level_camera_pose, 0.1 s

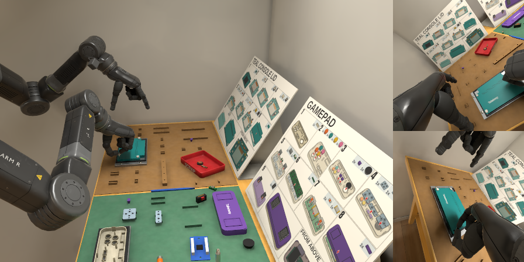R -241 509 970, 0 100 1, 72 0 70, 0, tips 18 35 107, 19 54 109, 7 45 63, -10 43 56, -22 42 51. L -229 408 1131, 0 100 0, -100 0 -7, 72, tips 15 12 123, 16 -106 123, 7 -43 75, -10 -41 66, -21 -38 59. Base. Camera 538, 0 41 91, 100 1 0
R440627492500600501572500570000t500500500i500500500m500500500r500500500l500500500 L443602533500600500400500493072t500500500i500500500m500500500r500500500l500500500 B500500500

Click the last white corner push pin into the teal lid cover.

R440629493t501507497i501494496 Li500499500l500500499
